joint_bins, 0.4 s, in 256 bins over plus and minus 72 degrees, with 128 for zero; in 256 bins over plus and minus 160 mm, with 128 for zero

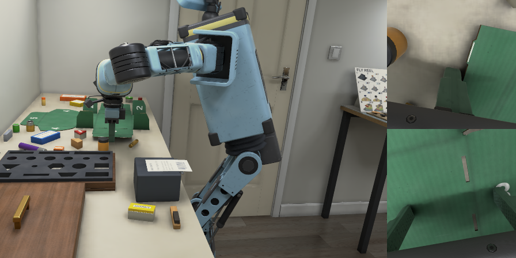R joints 105 18 -100 88 85 -77 50, 498 -52 18, 0 1 -100, 36 -93 -1, 110. L joints 110 65 -111 127 75 -72 86, 368 288 15, 1 -1 -100, 36 -93 1, 0. Torso joints 449. Base. Camera -108 1436 434, 15 -95 -28, -98 -18 9

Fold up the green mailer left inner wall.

125 127 127 125 126 130 127 254 128 128 128 127 128 128 127 0 128 128 128 128
